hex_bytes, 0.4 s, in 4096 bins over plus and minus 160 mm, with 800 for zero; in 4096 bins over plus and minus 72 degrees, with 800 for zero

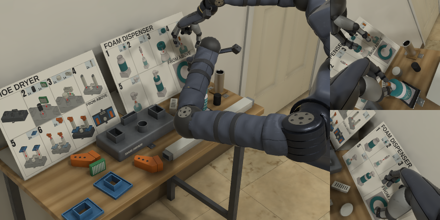R 84 894 1711, 0 100 0, -96 0 27, 58, tips 14 10 124, 24 83 125, 6 83 125, -10 40 66, -21 39 59. L 134 961 1562, -1 100 4, 21 5 -98, 2, tips 15 -35 124, 16 -59 126, 6 -45 63, -10 -43 56, -22 -42 50. Camera 1128, 0 57 82, 100 0 0

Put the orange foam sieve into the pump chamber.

8097FF8038008008006A780B8208007F77E18007FA7E380080080080080080080070A8976B28007FF7DDDF67FD8648017F37AB80180181A834801816827802820834
